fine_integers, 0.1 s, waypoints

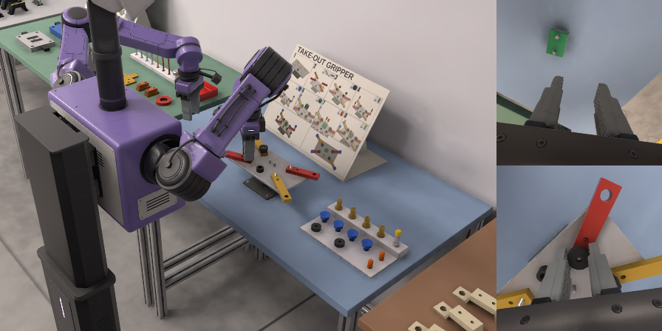R 452 -24 946, 0 0 -100, 55 84 0, 25. L 444 242 971, 1 0 -100, -91 -42 0, 40. Base. Camera -562 -1171 1938, 55 62 -56, 75 -66 1
45231,-2369,94631,8956,30103,47,2514,44382,24229,97061,-26417,16963,-78,4028,0,0,0

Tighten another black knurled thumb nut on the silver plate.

45249,-2398,94722,16668,26613,51,4,44331,24213,97127,-26522,17010,-194,4028,29,3,8
